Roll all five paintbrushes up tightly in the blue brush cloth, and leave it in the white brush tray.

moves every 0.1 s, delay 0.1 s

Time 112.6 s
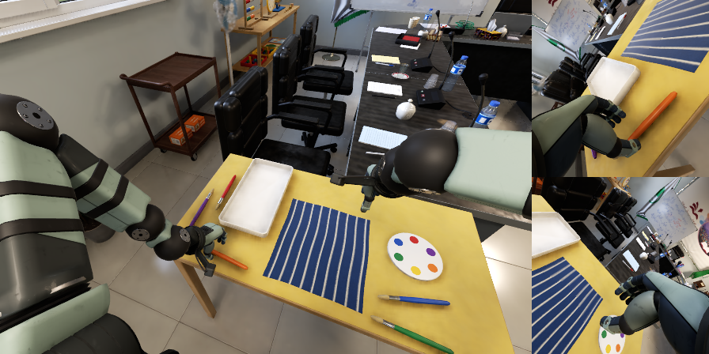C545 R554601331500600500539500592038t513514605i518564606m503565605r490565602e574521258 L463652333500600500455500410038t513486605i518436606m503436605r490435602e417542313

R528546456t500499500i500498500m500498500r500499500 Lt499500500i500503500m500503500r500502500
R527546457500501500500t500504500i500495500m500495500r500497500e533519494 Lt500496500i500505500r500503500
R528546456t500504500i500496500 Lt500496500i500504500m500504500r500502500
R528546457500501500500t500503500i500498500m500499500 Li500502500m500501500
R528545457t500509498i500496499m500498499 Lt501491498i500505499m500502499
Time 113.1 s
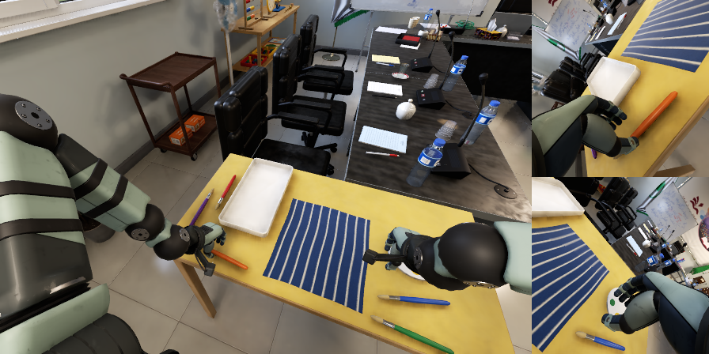C545 R567625309500600500540500592031t513517604i518561605m503561605r490561602e591529253 L463652333500600500456500410031t513482604i518440605m503439605r490439602e417542313

R527545458500501500500t500501500i500499500m500499500 Lt500499500i500501500m500502500
R524540462t500503500i500498500 Lt500497500i500502500
R521535467t500497501i500501501 Lt499503501i500498501
R518529472i500501500e532536472
R515523477500501500500e527533470
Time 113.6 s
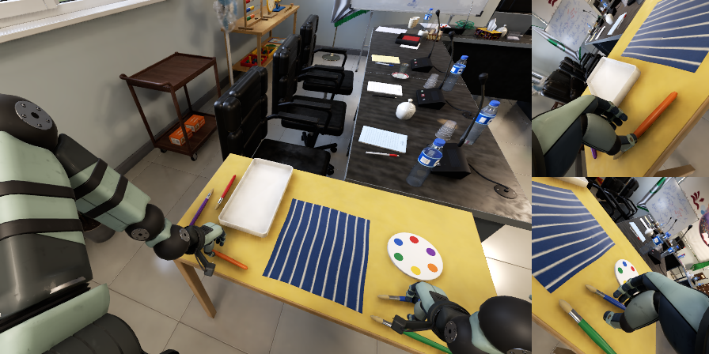C545 R579646290500600500541500591027t513520604i518559606m503560605r490560602e608545246 L463652333500600500455500410026t513479604i518441606m504441605r490440602e417542313

R510515484e517524478 Lt500501500
R505509491e509514486
R502504496e504507493
Re501502499
hold
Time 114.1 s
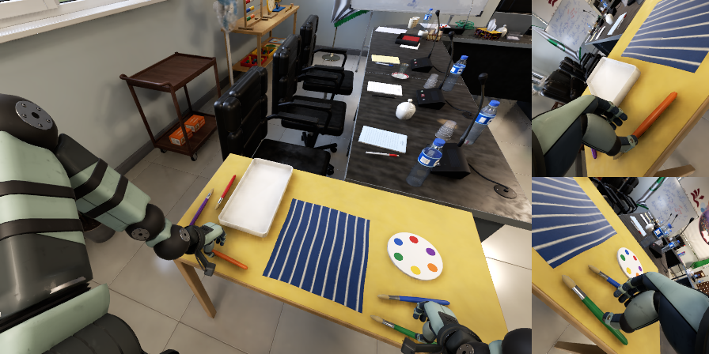C545 R583652284500600500542500591028t513519605i518560605m503560605r490560602e616556236 L463652333499600500456500410028t512481604i518441606m504441605r490440602e417542313

hold
hold
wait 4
R500501498 L500501500
R501503498 L501504500
R502508497500501500500 L502509501500501500500
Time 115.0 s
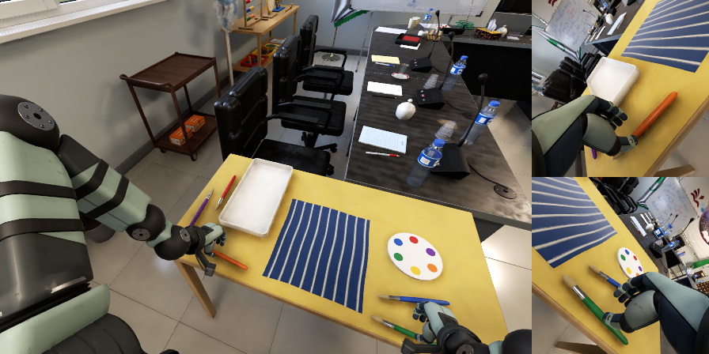C545 R583653284500600500542500591028t513519605i518560605m503560605r490560602e616556235 L463653333500600500456500410028t512481604i518441606m504441605r490440602e417542313

R502513497 L502513501
R502517498500501500500 L502517501500501500500
R501519498 L501519500
R500518499 L500518500
R500515499e503516499 L499515499
